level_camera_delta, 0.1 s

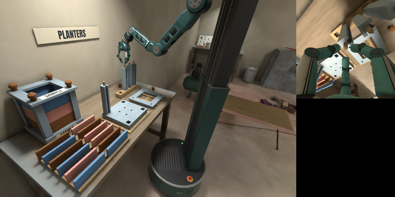R -178 334 1175, -1 100 0, 99 1 -13, 28, tips 0 -22 153, 18 11 153, -20 11 152. Base. Camera 1398, 3 50 87, 100 -6 0

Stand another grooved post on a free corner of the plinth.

R501503500500500500499t500501500i499500499m501499500 B500500500
